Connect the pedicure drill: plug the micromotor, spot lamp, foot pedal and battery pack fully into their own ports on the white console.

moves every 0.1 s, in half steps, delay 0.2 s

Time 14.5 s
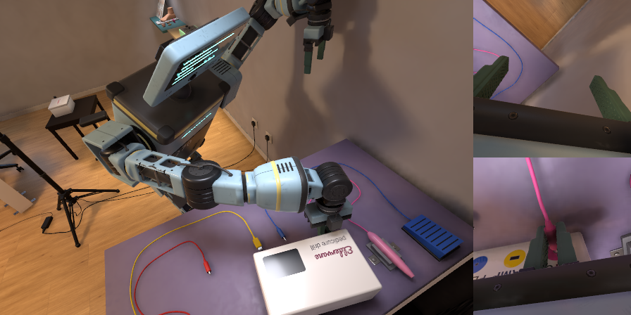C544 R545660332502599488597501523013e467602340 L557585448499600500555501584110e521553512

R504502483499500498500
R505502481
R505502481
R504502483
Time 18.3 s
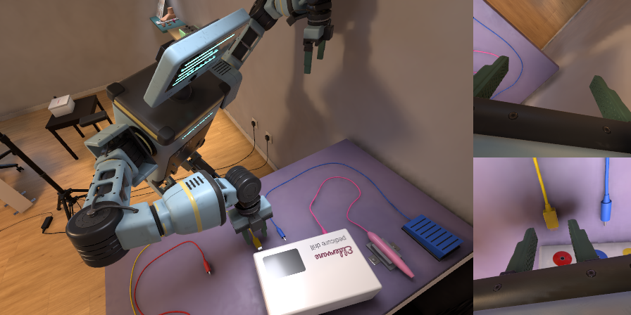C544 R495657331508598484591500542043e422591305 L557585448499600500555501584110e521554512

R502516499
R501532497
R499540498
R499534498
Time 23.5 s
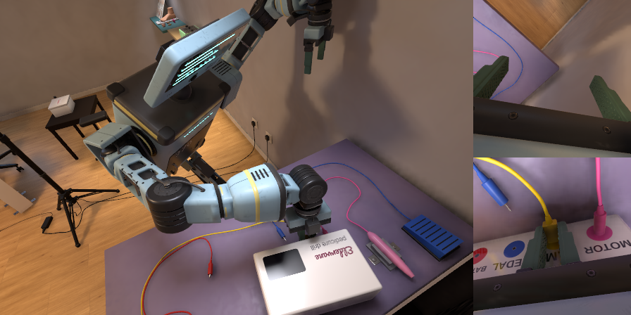C544 R531658327505598483598499522017e452596323 L557585447499600500555501584110e521554512

R502500496
R502500492
R504500488500500500500
R503500486
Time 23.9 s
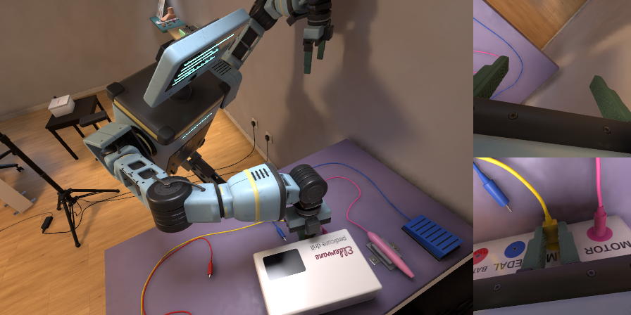C544 R531658327504599484597500522017e453596323 L557585448499600500555501584110e521554512

R503500486
hold
hold
hold
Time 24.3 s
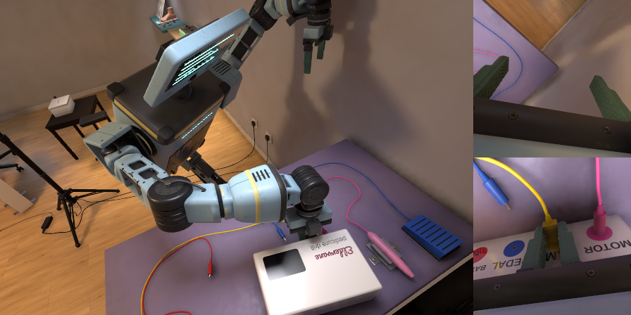C544 R531658327503599485597500522017e453596323 L557585448499600500555501584110e521554512

R501500494
R500500500
hold
R498500501
hold
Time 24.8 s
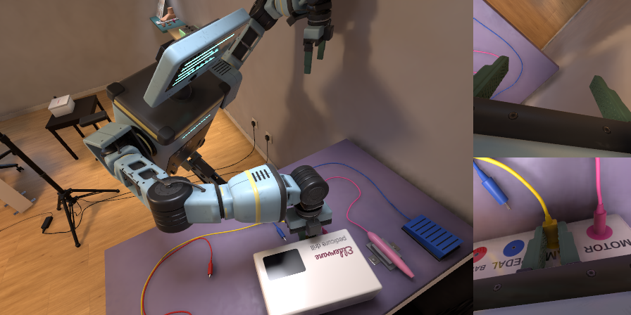C544 R531658327504599484597500522017e453596323 L557585448499600500555501584110e521554512

hold
R498500501500500500521
hold
hold
hold
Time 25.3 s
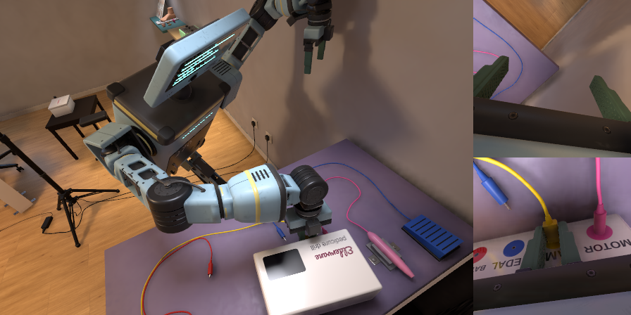C544 R531658327504599484597500522032e452596323 L557585448499600500555501584110e521554512

R499486503
R495460510
R483454518500492500500
R465474524500478500500e470474478
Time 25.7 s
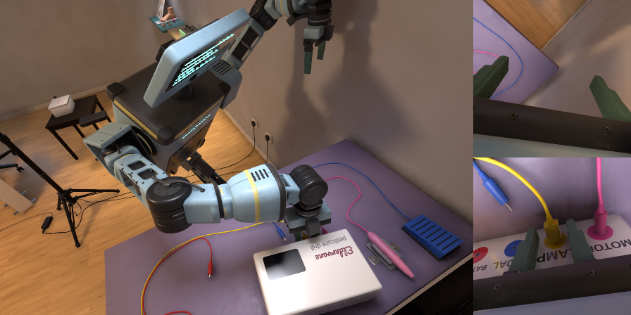C544 R531655327504599484597499522038e452594323 L557585448499600500555501584110e521554512

R451498528500472500500e463480471
R443514530501472502500
R445524529501478502500
R456534525
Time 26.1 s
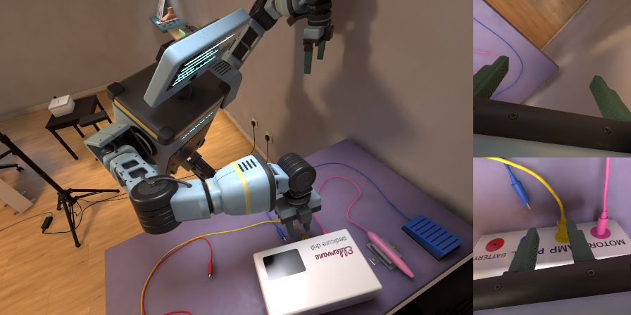C544 R522651333507598484593500537038e444590317 L557585448499600500555501584110e521553512

R471530518
R486516508
hold
hold
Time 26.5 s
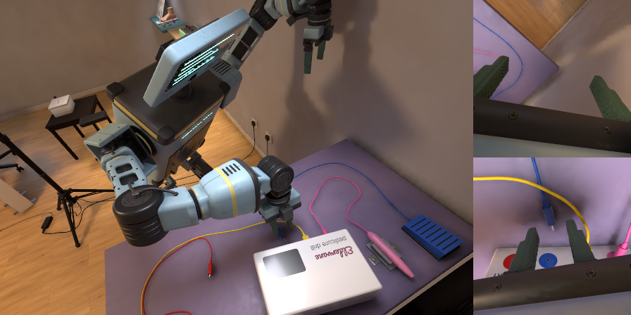C544 R514657337507599485590500544038e440592313 L557585448499600500555501584110e521553512

hold
R500516500500500500492
R500532500
R500538500
R500534500
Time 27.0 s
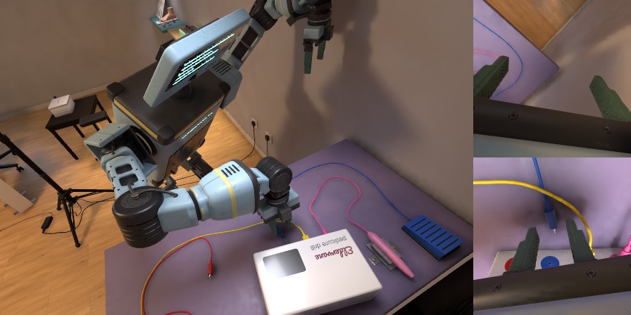C544 R514659337507599485590500544030e441593313 L557585448499600500555501584110e521553512

R500520500
hold
hold
R500500500500498500470
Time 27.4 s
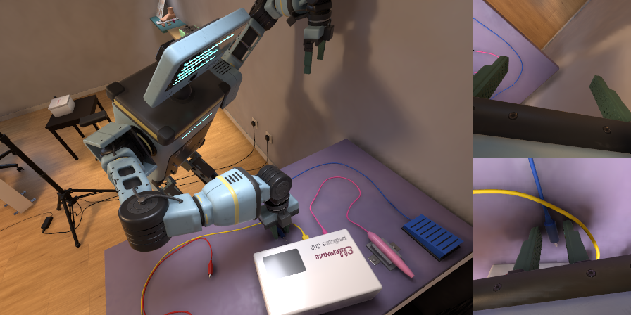C544 R514665337507599485590500543030e441596313 L557585448499600500555501584110e521553512

hold
hold
hold
R500496500
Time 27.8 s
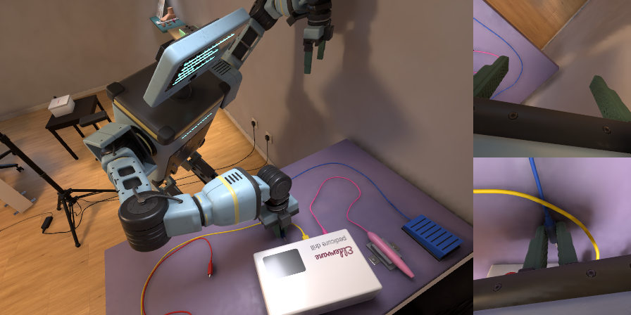C544 R514665337507599485590500544013e441596313 L557585448499600500555501584110e521553512

R501478494
R502458492500502500500
R502460487500512500500
R501474483500522500500
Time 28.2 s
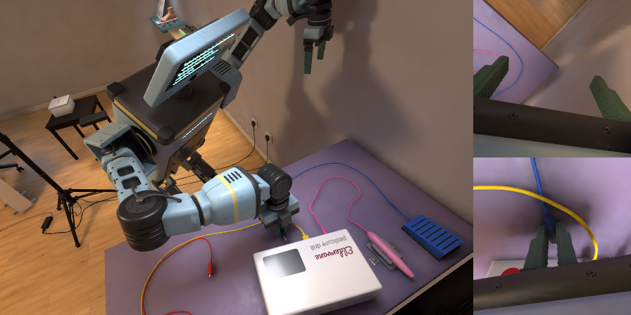C544 R514661336507599485590500544012e440594313 L557585448499600500555501584110e521553512

R501486483500528500500
R503492482500528500500e506492506
R503500479500520500500e502494503
R503506475500510500500
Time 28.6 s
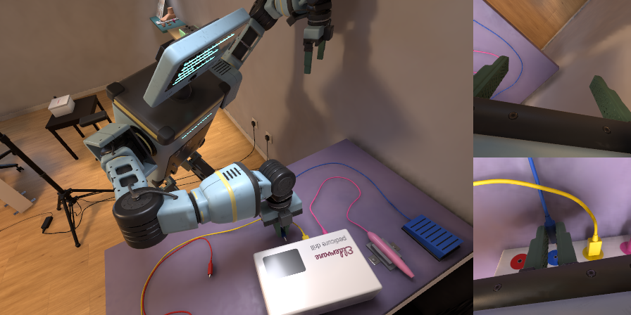C544 R515657333504599484596500526012e440592314 L557585448499600500555501584110e521554512

R503506482500504500500
R502504492
hold
hold
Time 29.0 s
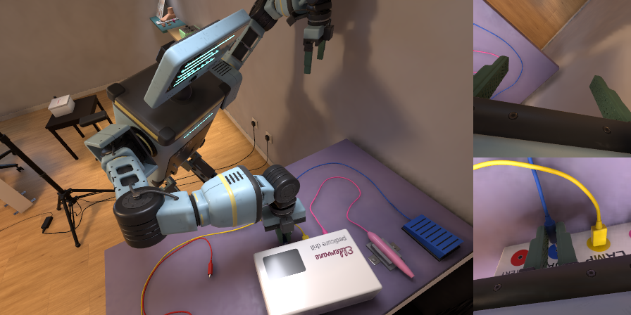C544 R515658329504599484598500522012e440592314 L557585448499600500555501584110e521554512

R500500496
R500502488
R500502486
R503500486
R505498485
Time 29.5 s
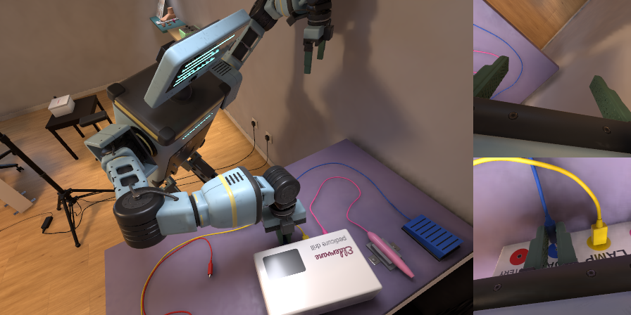C544 R515658327504599484598500522012e440593313 L557585448499600500555501584110e521554512

R504500483
R505500481
R504500476
R505500481497500499500
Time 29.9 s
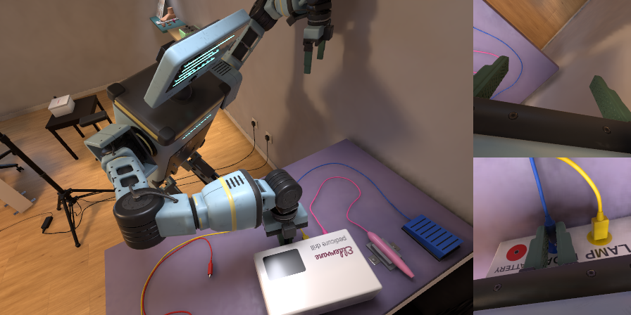C544 R516658325503599484598500522012e440593313 L557585448499600500555501584110e521554512

hold
R503502489
R501502494
hold
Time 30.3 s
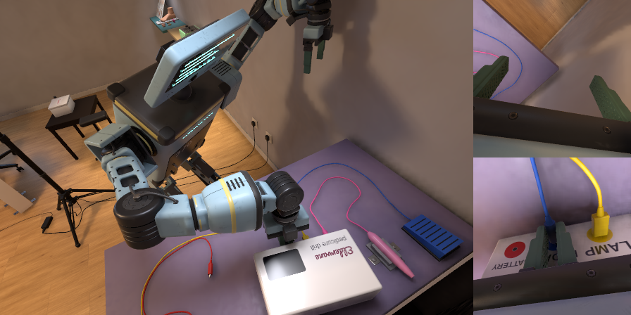C544 R516658324503599485598500522012e440593313 L557585448499600500555501584110e521554512

hold
R501500494
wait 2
R503500489
R502500485
R503500482
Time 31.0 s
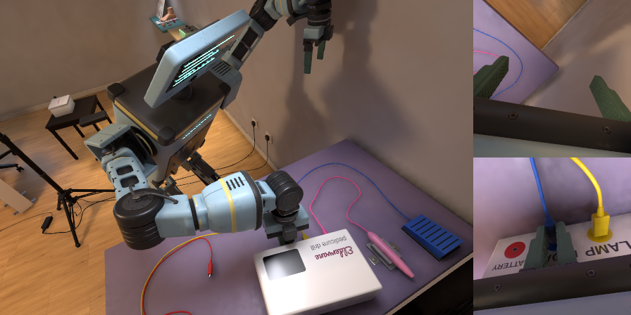C544 R516658324503599484598500522012e440593313 L557585448499600500555501584110e521554512

R505500481
hold
hold
hold
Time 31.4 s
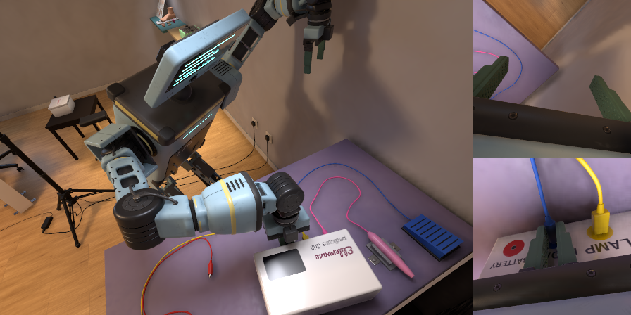C544 R516658323503599485598500522012e440594313 L557585448499600500555501584110e521554512

R501500494
R500500500
R499500503
hold
hold
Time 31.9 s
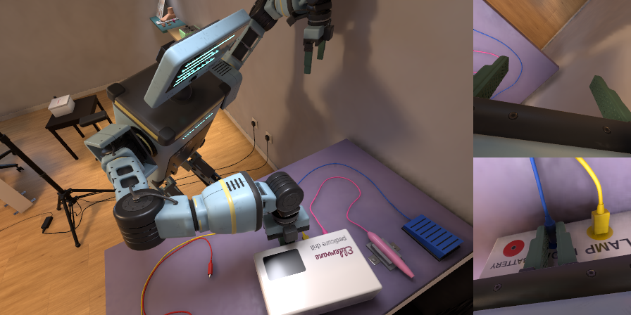C544 R516658323504599483598500522012e440593313 L557585448499600500555501584110e521554512

R498500501500500500526
hold
hold
hold
R500496500
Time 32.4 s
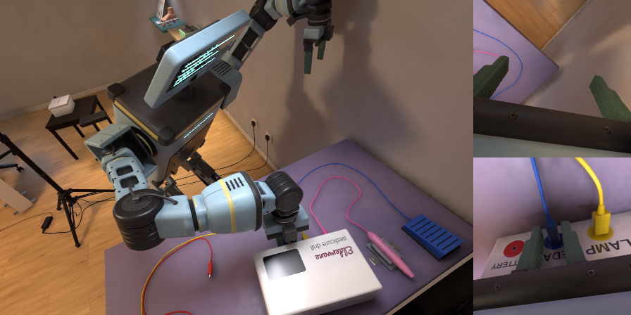C544 R516658324504599483598500522038e440593313 L557585448499600500555501584110e521554512

R498474504
R487452506500498500500
R457460499500494500500
R423482489500488500500
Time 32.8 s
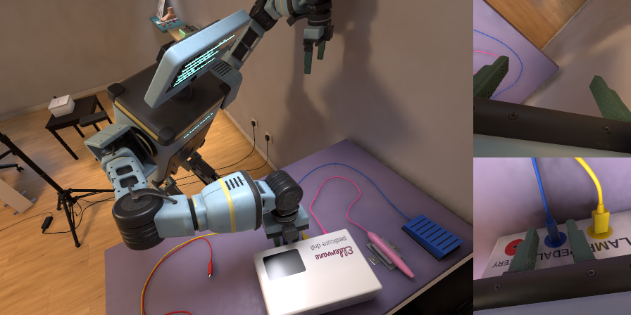C544 R516654324504599483598500522038e438591313 L557585448499600500555501584110e521554512

R403496484500486500500e411490459
R398500483500486500500
R396502484501486502500
R395504483501486502500
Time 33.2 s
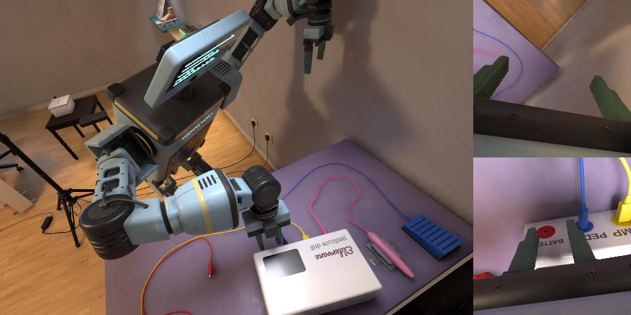C544 R499650322506598483595500530038e420589304 L557585448499600500555501584110e521554512

R397504481500486500500
R397504481500486500500
R401510484499488503500e397520493
R409518486499490503500e406524500
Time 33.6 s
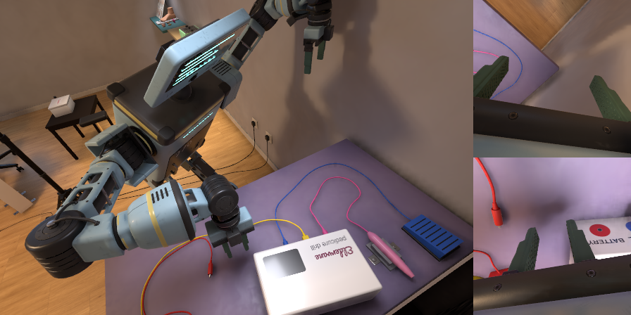C544 R477651318508598484591499540038e397592299 L557585448499600500555501584110e521554512

R432528488501494502500e427524503
R454532493
R477522498
hold
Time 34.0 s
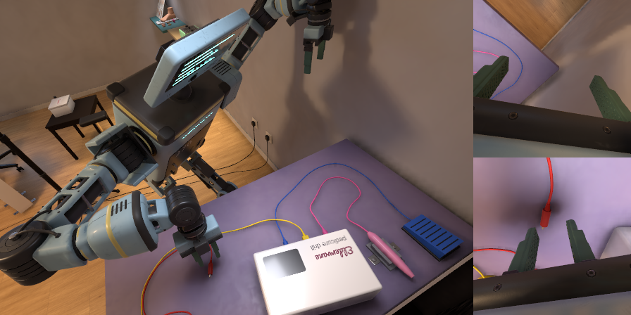C544 R459655315508598485589500546038e380597299 L557585448499600500555501584110e521554512

hold
hold
R502502496500512500500
R506504494500524500500
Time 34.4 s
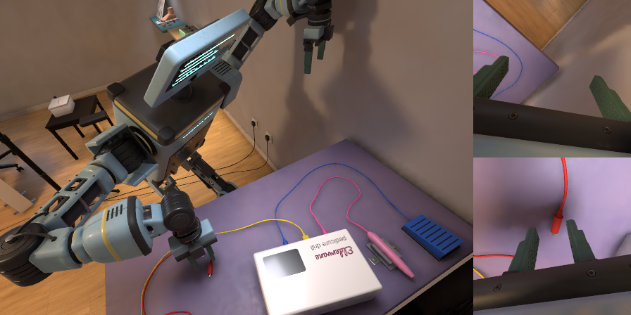C544 R458657315508598485589500546038e380598300 L557585448499600500555501584110e521554512

R509504495500530500500
R507504496500532500500
R506504494500532500500
R506506494500532500500
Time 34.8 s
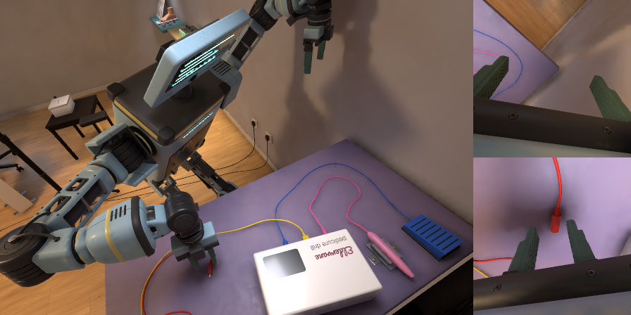C544 R459658314505599484595500530038e383598299 L557585448499600500555501584110e521554512

R507512496500528500500
R505520497500524500500
R502528499
R500534500499504498500
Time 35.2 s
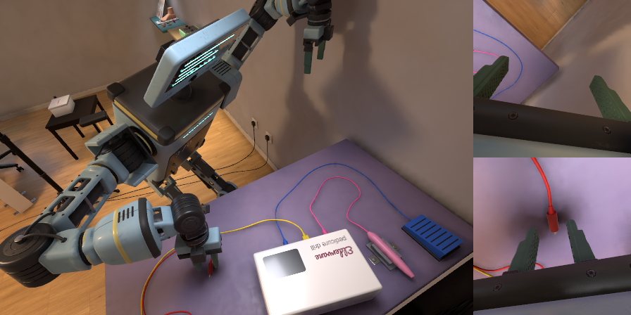C544 R460660313501599483600500508038e386598299 L557585448499600500555501584110e521554512

R500522500
hold
R500500500
hold
